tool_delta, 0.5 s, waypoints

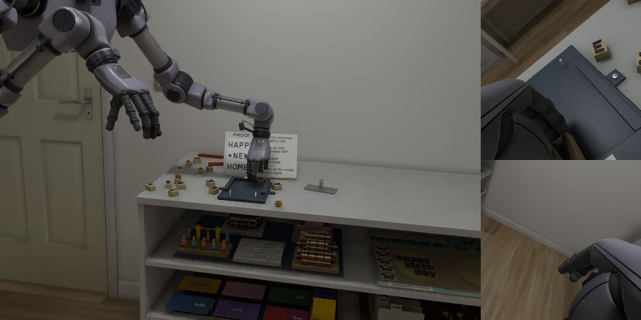R -223 213 1017, 0 100 0, 91 0 -42, 96, tips 15 -12 123, 26 105 124, 5 106 125, -16 106 122, -40 102 103. L 67 512 1692, 4 97 23, 21 -23 95, 27, tips 15 -25 124, 22 -68 125, 5 -67 126, -12 -42 56, -28 -39 51. Base. Camera 558, 1 26 97, 100 -4 0

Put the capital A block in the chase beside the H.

R500499500 L498500512502499500485t500493498i500504499m500506498r500501501l500501501 B500500500
